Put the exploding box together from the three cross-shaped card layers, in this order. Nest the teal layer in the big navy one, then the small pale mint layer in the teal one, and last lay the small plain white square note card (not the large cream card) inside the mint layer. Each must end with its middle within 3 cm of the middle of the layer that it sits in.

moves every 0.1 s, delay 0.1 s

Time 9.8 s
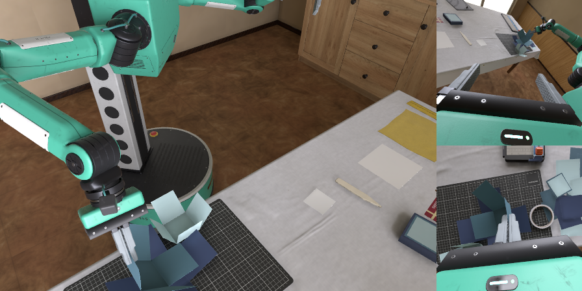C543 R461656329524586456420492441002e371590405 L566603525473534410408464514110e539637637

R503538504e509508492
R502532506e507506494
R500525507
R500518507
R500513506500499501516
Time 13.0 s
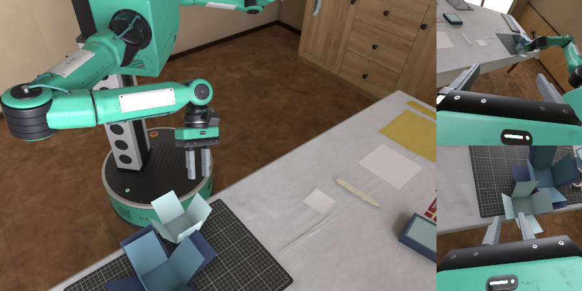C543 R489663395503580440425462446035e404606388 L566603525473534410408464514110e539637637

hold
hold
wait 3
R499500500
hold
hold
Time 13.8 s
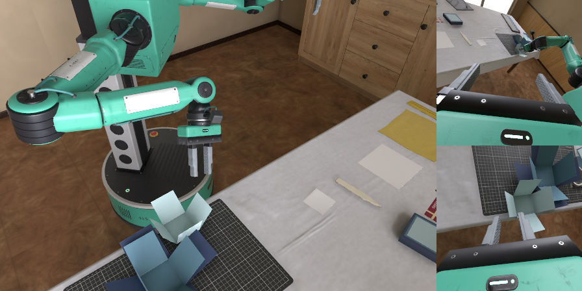C543 R490664396503580440425462446035e405606388 L566603525473534410408464514110e539637637

hold
R499502498
R499507494499499500500
R499514488499498501500
R499519483
R499522480500498500500
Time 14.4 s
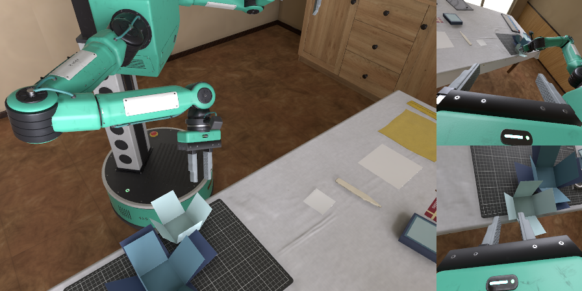C543 R490668392503580440426461445035e404605388 L566603525473534410408464514110e539637637

R498524480500498500495
R498520482
R498516485500500500487
R497509489
R495503492500500499466
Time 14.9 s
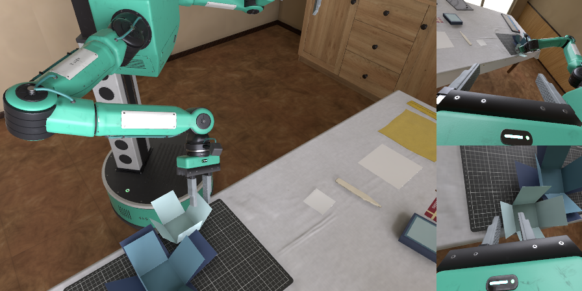C543 R489680382504580440427461444035e403604388 L566603525473534410408464514110e539637637

R495499495
R496498498
R498498500
hold
hold
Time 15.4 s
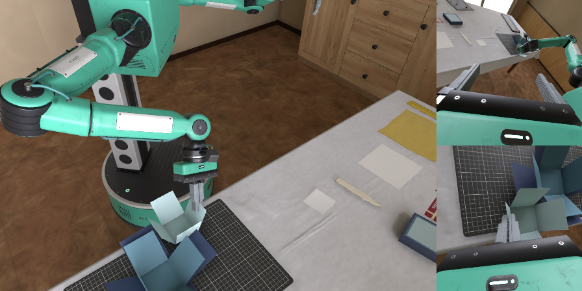C543 R488680380504580440427462443002e401602389 L566603525473534410408464514110e539637637

R500495503
R501489506
R503480509
R504471510
R503460508e498504501
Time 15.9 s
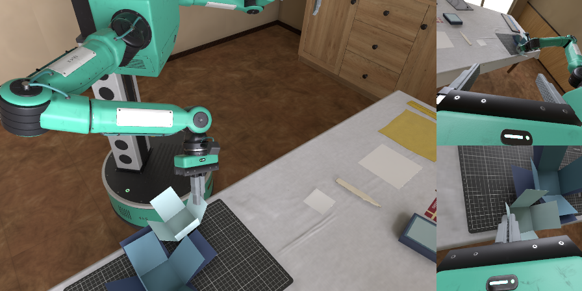C543 R489673383504580440427462443002e400602389 L566603525473534410408464514110e539637637

R502451505
R499448495
R495452484
R491463470500501500500
R487473458
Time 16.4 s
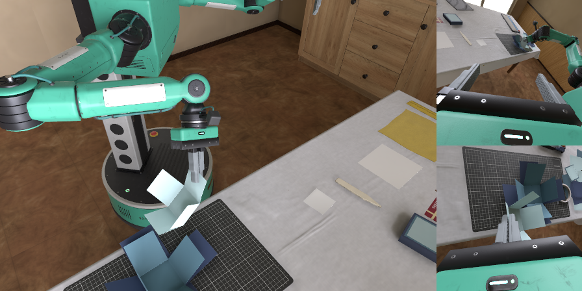C543 R488649377504580440427462444002e394599392 L566603525473534410408464514110e539637637

R484484448e481490509
R482491443499501500500e484494507
R483495445
R486496454
R490497467
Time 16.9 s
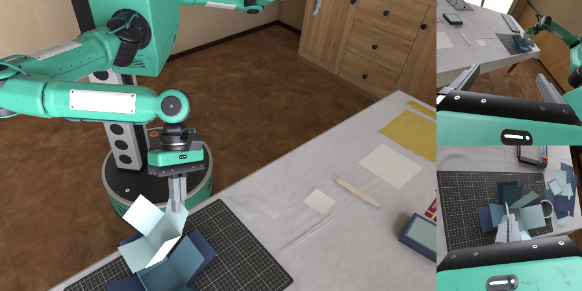C543 R481645351503580440426461445002e386595395 L566603525473534410408464514110e539637637

R493497479
R496498491
hold
R499499501
hold
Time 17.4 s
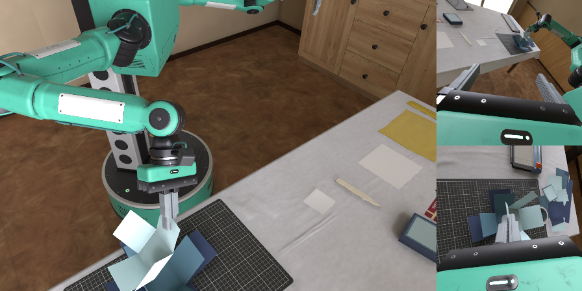C543 R478644343503580440426461445002e385594396 L566603525473534410408464514110e539637637

hold
hold
hold
hold
hold
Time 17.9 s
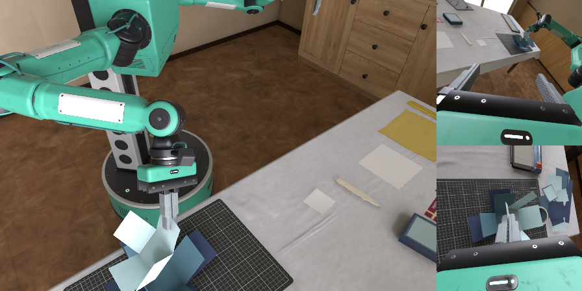C543 R478644343503580440426461445002e385594396 L566603525473534410408464514110e539637637

hold
hold
hold
hold
R499504501
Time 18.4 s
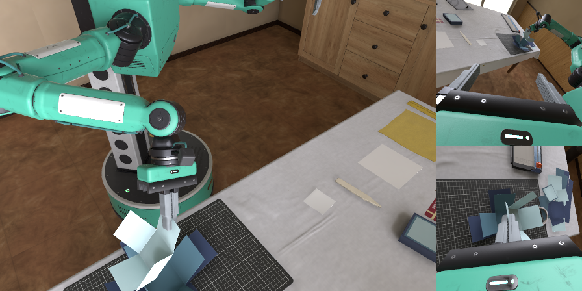C543 R478644343503580440426461445002e385594396 L566603525473534410408464514110e539637637

R500510501
R500519501
R499528500
R499536500500499499500
R500541500
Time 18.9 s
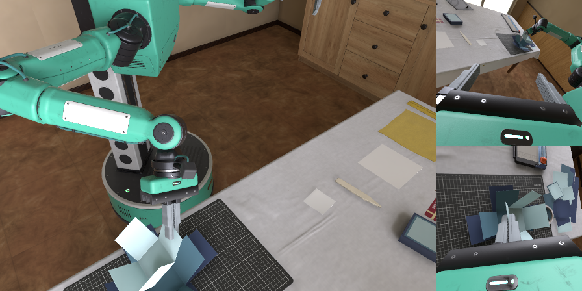C543 R478655343503580440426461445002e386594395 L566603525473534410408464514110e539637637

R500541501500499500500
R501537502500499500500
R502531503
R503525504
R503517504
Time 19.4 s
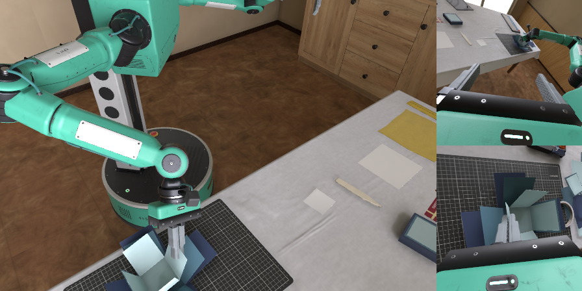C543 R480676343505580440427462443002e391596393 L566603525473534410408464514110e539637637

R502512503500500500516
R501507502
R500503501
R500500501
hold
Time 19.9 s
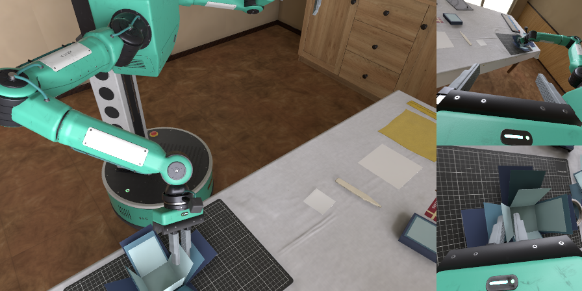C543 R481680344505580440427462443018e393598392 L566603525473534410408464514110e539637637

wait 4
R499494504e499504500
R498489508
R498482513
R500476517500500500506
R506474521500500499500
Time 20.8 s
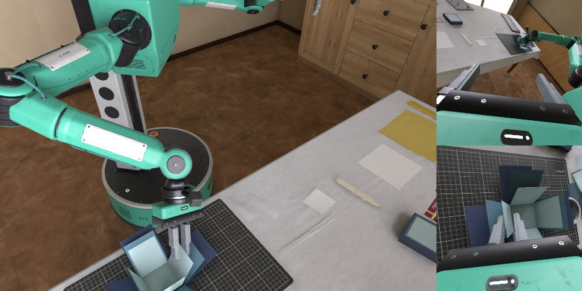C543 R480676347505580440427462443018e391597393 L566603525473534410408464514110e539637637

R515476525501499498509
R528483527502499497500
R541490528503498495509
R552497529503498494500
R557502529503498494509
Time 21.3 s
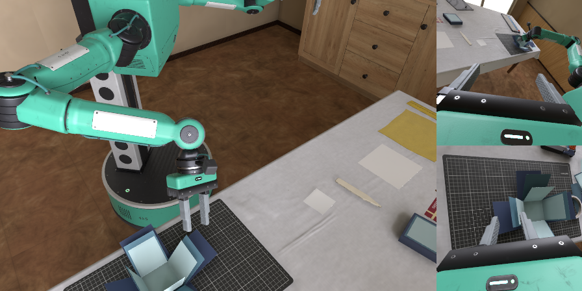C543 R495666361511581443426468441041e399603389 L566603525473534410408464514110e539637637

R560504530504498493500
R560503530504498493509
R559502529503498493500
R560502530503497493509
R561502530504497493500e552526502
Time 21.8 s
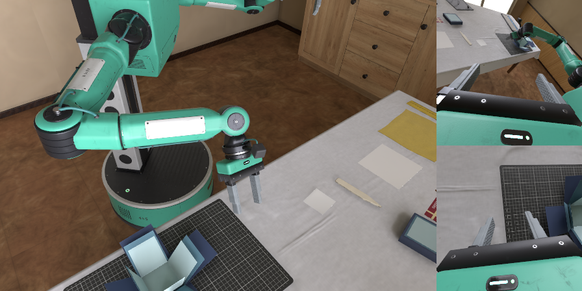C543 R527668376522583449425481436068e425620385 L566603525473534410408464514110e539637637

R560503529504498493509
R560502529503498493500
R558503529503497493505
R552502526503498493500
R545501523502498494500
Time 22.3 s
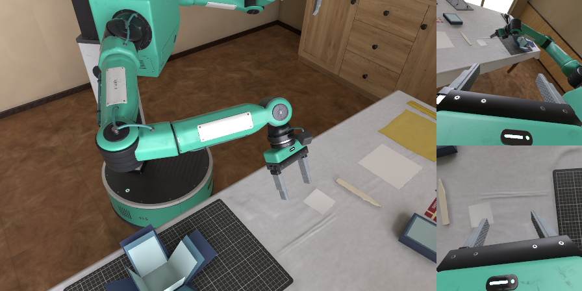C543 R559669391535583456427494432082e451631390 L566603525473534410408464514110e539637637

R532500517502499496500
R519499510501499497500
R509498505
hold
R499499501
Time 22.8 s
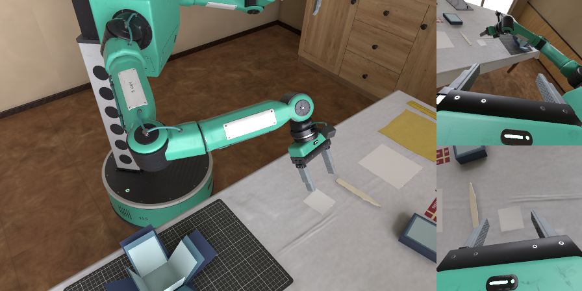C543 R572670397540582458428500431082e460634393 L566603525473534410408464514110e539637637

hold
hold
hold
R500503500
R501508499
R503516498500499500500
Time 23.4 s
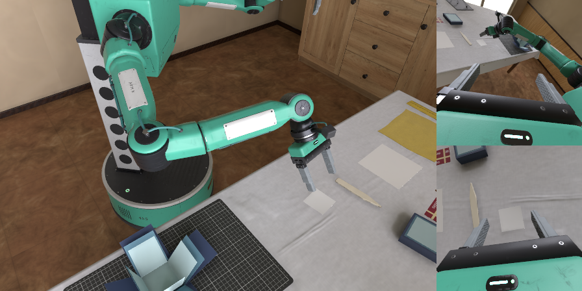C543 R572671397540582458428500431082e460635393 L566603525473534410408464514110e539637637

R504522497500498500500
R503527496
R503528496500499500500e503507503
R503524497
R502517498500499499500
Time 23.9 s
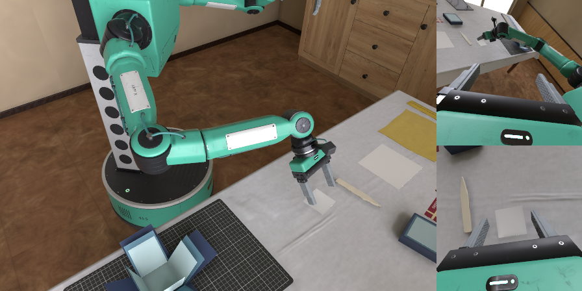C543 R574684395540582460429500429082e460638394 L566603525473534410408464514110e539637637

R500512500
R499507501
R499503502
R499503502
hold
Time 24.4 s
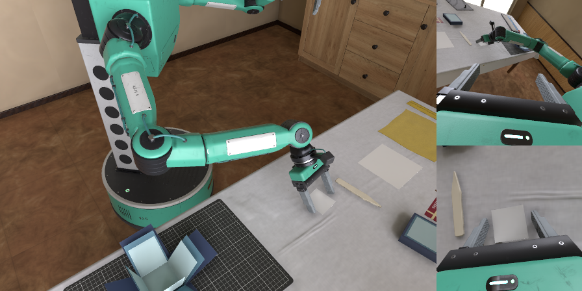C543 R575689394541581459430500429083e460640395 L566603525473534410408465514110e539637637

R499504502
hold
hold
R499504502501500501481
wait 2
R499504501500500501497
